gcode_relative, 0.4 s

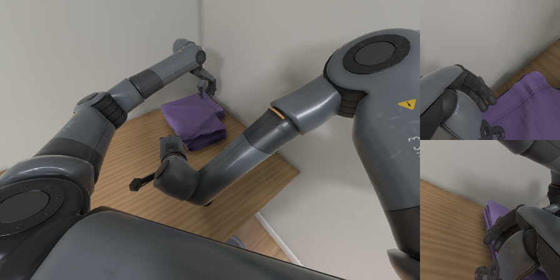R 346 223 94, 23 25 -94, 85 41 32, 34, tips 17 21 124, 26 72 125, 6 72 125, -15 73 121. L 708 185 107, -9 10 -99, -72 68 14, 33, tips 17 -22 123, 26 -71 125, 6 -71 125, -15 -71 121. Base. Head 14 52. Camera 123 18 519, 60 15 -79, 24 -97 0

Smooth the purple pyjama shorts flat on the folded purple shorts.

T1 G91 G1 X0.0 Y0.0 Z0.0 A0.0 B0.0 C0.0 S34.2
T2 G91 G1 X36.6 Y40.0 Z-15.1 A1.2 B-0.6 C0.0 S32.5
M100 (base) -0.1 0.0 0.0
